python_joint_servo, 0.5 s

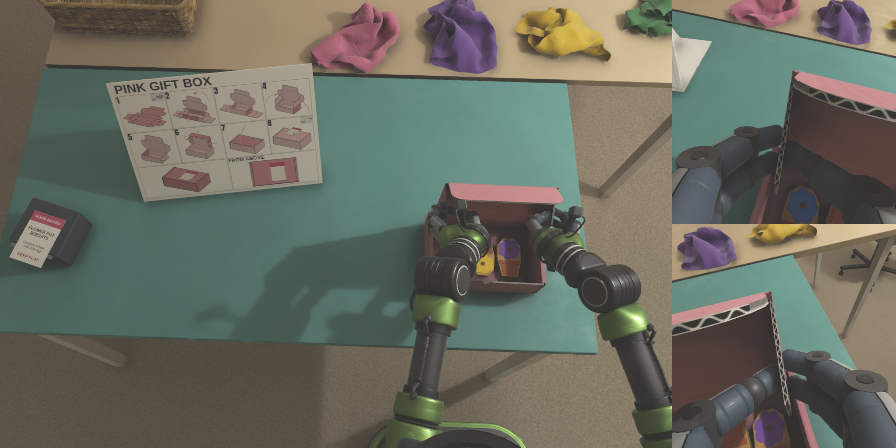R joints -17 -6 102 25 -39 90, 590 -87 189, 75 -17 -64, -22 -98 0, 0, tips 0 -8 144, 12 6 146, -12 7 147. L joints -11 -7 102 34 -43 79, 595 119 190, 75 14 -65, 19 -98 0, 0, tips 0 6 144, 12 -8 146, -12 -9 146. Torso joints 774. Base. Camera 132 321 1309, 36 2 -93, 4 -100 0
right.servo_j([-0.304, -0.109, 1.774, 0.435, -0.677, 1.563])
right.gripper.move(0.000)
right.move_thumb(0.000, -0.008, 0.144)
right.move_index(0.012, 0.006, 0.146)
right.move_middle(-0.012, 0.007, 0.147)
left.servo_j([-0.192, -0.117, 1.787, 0.586, -0.754, 1.377])
left.gripper.move(0.000)
left.move_thumb(0.000, 0.006, 0.144)
left.move_index(0.012, -0.008, 0.146)
left.move_middle(-0.012, -0.009, 0.146)
torso.move(0.774)
base.move(0.000, 0.000, 0.000)

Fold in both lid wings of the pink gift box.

right.servo_j([-0.253, -0.256, 1.687, 1.088, -0.511, 0.684])
right.move_thumb(0.000, 0.008, 0.136)
right.move_index(0.012, -0.009, 0.139)
right.move_middle(-0.012, -0.010, 0.138)
left.servo_j([-0.110, -0.257, 1.690, 1.167, -0.662, 0.556])
left.move_thumb(0.000, -0.010, 0.136)
left.move_index(0.012, 0.009, 0.139)
left.move_middle(-0.012, 0.007, 0.139)
